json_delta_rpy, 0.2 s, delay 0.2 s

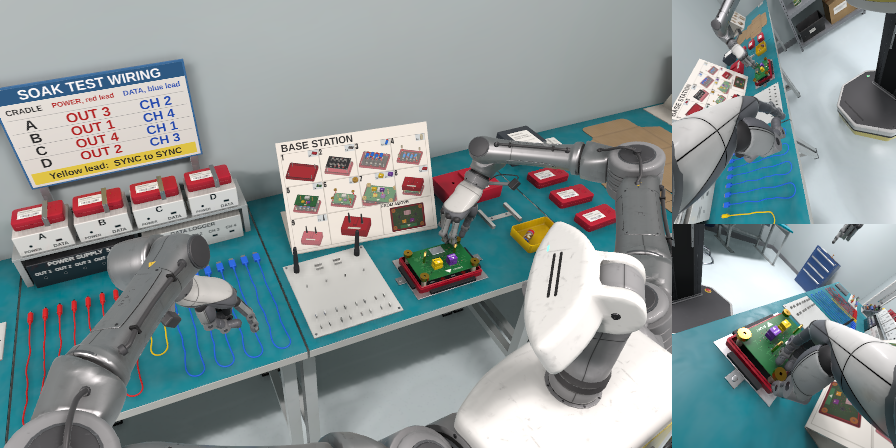R 612 -375 55, -1 1 -100, -12 99 1, 25, tips 15 30 134, 26 71 136, 6 71 136, -11 43 71. L 512 321 231, 0 14 -99, -6 99 14, 0, tips 27 -85 102, 31 -119 131, 6 -44 70, -11 -41 63. Base. Camera -113 455 998, 65 -40 -65, -54 -84 -1

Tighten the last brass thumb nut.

{"right": {"position": {"x": 0.3, "y": -0.4, "z": -0.7}, "grip": 0.11, "index": {"index_x": -0.5, "index_y": -3.9, "index_z": -0.4}, "middle": {"middle_x": 0.0, "middle_y": -1.5, "middle_z": -0.5}}}
